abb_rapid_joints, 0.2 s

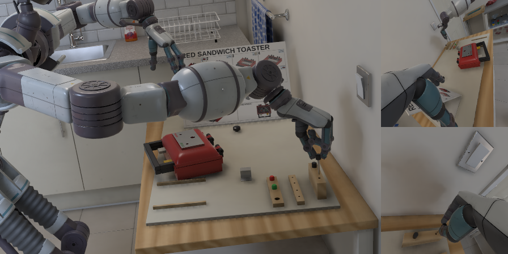R joints 111 47 -89 78 50 -65 73, 953 -367 136, 11 4 -99, 86 -50 7, 0, tips 21 43 153, 25 70 155, 9 54 80. L joints 112 91 -78 135 93 -58 3, 511 316 239, 0 0 -100, -74 67 0, 115, tips 22 10 153, 30 -125 155, 6 -126 155. Torso joints 435. Base. Camera 703 -1709 754, -6 93 -35, 99 2 -11
T_ROB_R: MoveAbsJ [111.3,46.9,-88.6,78.2,49.7,-64.5,72.7], vmax, fine, tool0;
T_ROB_R: g_MoveTo 0.0;
T_ROB_R: Set_thumb [20.8,43.1,152.6];
T_ROB_R: Set_index [24.9,69.9,154.9];
T_ROB_R: Set_middle [8.8,54.2,80.0];
T_ROB_L: MoveAbsJ [112.2,91.1,-77.8,135.2,93.2,-57.8,2.6], vmax, fine, tool0;
T_ROB_L: g_MoveTo 115.0;
T_ROB_L: Set_thumb [21.6,10.1,153.0];
T_ROB_L: Set_index [29.9,-125.1,155.1];
T_ROB_L: Set_middle [5.6,-125.5,154.9];
Set_torso [434.7];
Set_base [0.0,0.0,0.0];

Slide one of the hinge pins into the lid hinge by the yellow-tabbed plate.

T_ROB_R: MoveAbsJ [112.0,47.1,-87.9,78.9,50.7,-66.3,72.5], vmax, fine, tool0;
T_ROB_R: g_MoveTo 0.6;
T_ROB_R: Set_thumb [23.8,58.1,148.4];
T_ROB_R: Set_index [27.3,54.0,149.0];
T_ROB_R: Set_middle [8.8,54.9,78.9];
T_ROB_L: Set_thumb [21.6,10.2,153.3];
T_ROB_L: Set_index [29.9,-125.1,155.3];
T_ROB_L: Set_middle [5.6,-125.7,154.9];
Set_base [-0.1,-0.1,0.0];
